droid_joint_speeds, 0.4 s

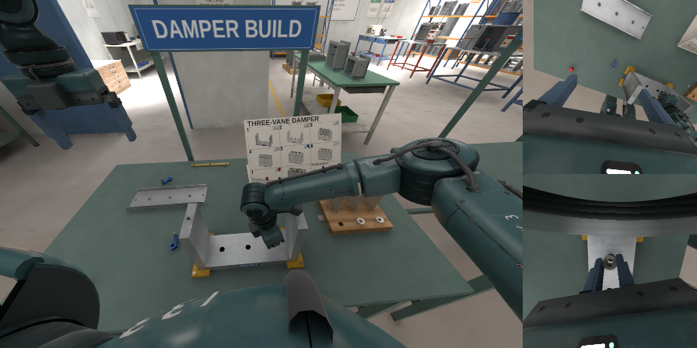R joints 88 -2 -113 93 80 -81 158, 377 27 73, 13 -22 -97, -86 -50 0, 23. L joints 149 76 -123 105 109 -110 54, 361 407 384, 0 0 -100, 43 -90 0, 110. Torso joints 476. Base. Head 11 42. Camera 112 16 571, 73 14 -67, 19 -98 0

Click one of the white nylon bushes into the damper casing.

[-0.04, -0.01, -0.02, -0.04, -0.03, 0.02, -0.01, 1.00, 0.00, 0.00, 0.00, 0.00, 0.00, 0.00, 0.00, 0.00, 0.000, 0.000, 0.000, 0.000, 0.00, 0.00]
